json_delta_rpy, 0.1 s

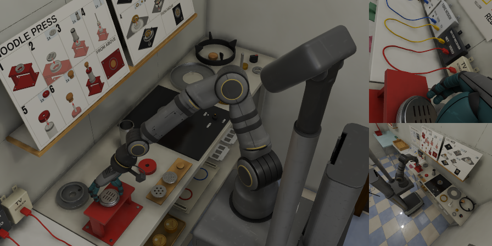R 450 215 126, 0 0 -100, 70 71 1, 60, tips 13 3 105, 18 75 105, 3 76 105. Base. Camera -151 801 1186, 36 -63 -69, -87 -49 0

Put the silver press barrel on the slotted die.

{"arm": {"position": {"x": 1.0, "y": -1.3, "z": 6.2}, "rotation": {"roll": 0.0, "pitch": 0.0, "yaw": -0.2}, "grip": 0.77, "thumb": {"thumb_x": 0.0, "thumb_y": -2.7, "thumb_z": 0.0}, "index": {"index_x": 0.0, "index_y": 2.4, "index_z": 0.0}, "middle": {"middle_x": 0.0, "middle_y": 2.2, "middle_z": 0.0}}}
